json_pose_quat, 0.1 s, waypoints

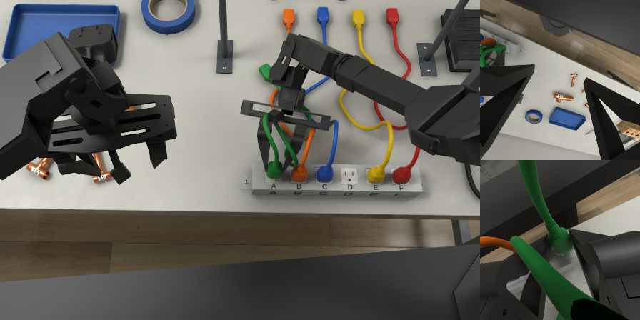R 331 -101 69, -83 25 -50, 31 95 -5, 25. L 266 109 287, -3 -2 -100, -8 100 -2, 66. Camera 35 -15 840, 38 -3 -93, -8 -100 0
{"right": {"position": [0.331, -0.101, 0.069], "rotation": [0.497, -0.148, -0.853, -0.060], "gripper": 0.025}, "left": {"position": [0.266, 0.109, 0.287], "rotation": [0.015, 0.038, -0.999, 0.010], "gripper": 0.066}}

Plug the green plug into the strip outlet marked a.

{"right": {"position": [0.331, -0.102, 0.066], "rotation": [0.494, -0.153, -0.854, -0.052], "gripper": 0.021}, "left": {"position": [0.266, 0.108, 0.287], "rotation": [0.014, 0.038, -0.999, 0.010]}}
